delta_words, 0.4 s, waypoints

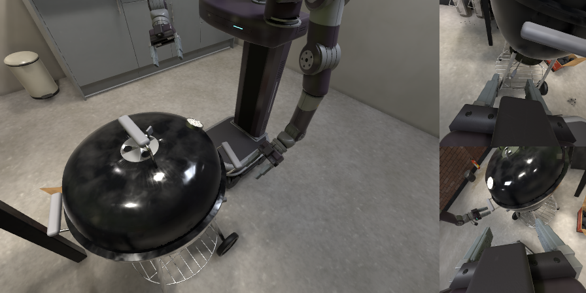R -188 367 773, 22 61 -76, -95 32 -2, 94. L 160 651 455, -70 57 -43, -53 -1 85, 58. Camera 1240, 3 75 66, 100 -4 0

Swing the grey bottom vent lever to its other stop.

R down 87 tipaway 0 L down 87 tipaway 0
